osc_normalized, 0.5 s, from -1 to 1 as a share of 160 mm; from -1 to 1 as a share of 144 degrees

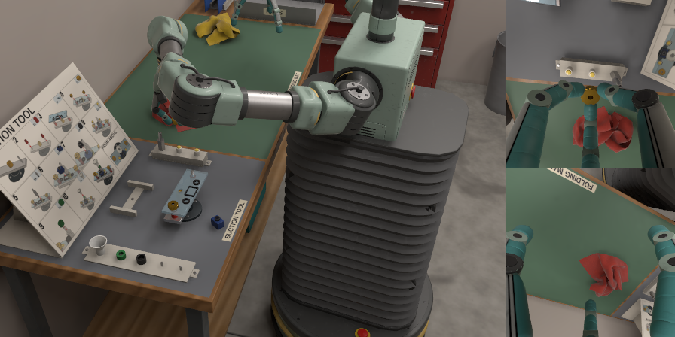R 410 -192 1058, 0 0 -100, 0 100 0, 142, tips 0 -82 147, 71 41 147, -71 41 147. L 489 230 947, 1 0 -100, 74 67 0, 19, tips 0 18 146, 15 -8 146, -15 -8 146. Base. Camera -156 1327 1784, 28 -73 -63, -93 -36 0

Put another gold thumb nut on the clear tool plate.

[0.000, 0.002, 0.000, 0.000, 0.000, 0.000, -1.00, 0.000, 0.000, 0.000, 0.000, 0.000, 0.000, 0.000, 0.000, 0.000, -0.286, 0.390, 0.095, 0.004, -0.002, 0.336, 0.94, 0.000, 0.000, 0.000, 0.000, 0.000, 0.000, 0.000, 0.000, 0.000, 0.000, 0.000, 0.000]
